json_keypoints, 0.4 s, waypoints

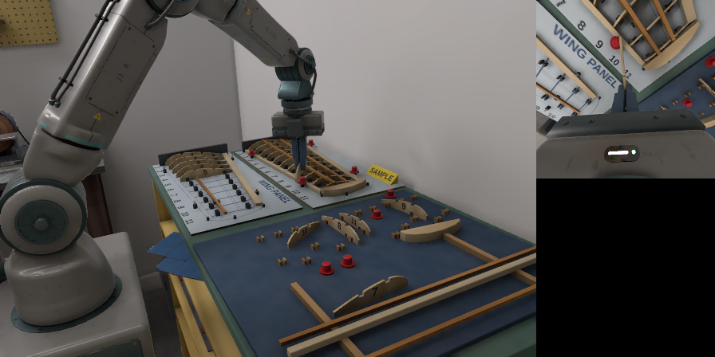R 567 160 90, 1 -1 -100, 80 -60 1, 2. Base. Camera 161 -663 387, 34 88 -34, 92 -39 -7
{"arm": {"points": [566.6, 161.1, 209.8, 558.8, 166.9, 89.7, 576.2, 153.7, 89.9]}, "base": [0.0, 0.0, 0.000]}

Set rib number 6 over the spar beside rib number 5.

{"arm": {"points": [484.6, 278.6, 209.7, 480.9, 287.2, 89.6, 490.0, 269.4, 89.7]}}
